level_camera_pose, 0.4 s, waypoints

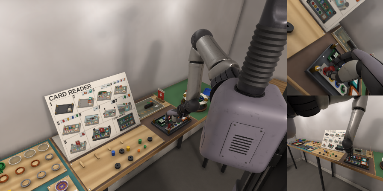R 185 691 841, 0 100 0, -67 0 74, 8, tips 13 29 105, 20 50 106, 5 50 105, -8 36 47. Base. Camera 724, 3 52 85, 100 -6 0
R546673460500600500433500574008t500500500i500500500m500500500r500500500 B500500500

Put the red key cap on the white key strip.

R546673460500600500433500574000t501514495i498492497m500495498r500499501
